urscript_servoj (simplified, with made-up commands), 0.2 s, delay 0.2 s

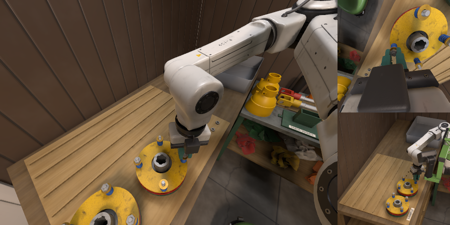R joints 77 102 -98 141 -88 75 108, 571 -49 948, 0 0 -100, 71 70 0, 16. Torso joints 379. Base. Camera 493 130 1304, 44 -56 -70, -79 -62 0
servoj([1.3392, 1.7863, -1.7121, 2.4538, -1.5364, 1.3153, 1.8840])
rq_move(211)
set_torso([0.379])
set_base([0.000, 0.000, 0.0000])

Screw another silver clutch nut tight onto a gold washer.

servoj([1.3410, 1.7983, -1.7197, 2.4556, -1.5362, 1.2986, 2.6626])
rq_move(171)
set_base([0.000, 0.000, -0.0001])
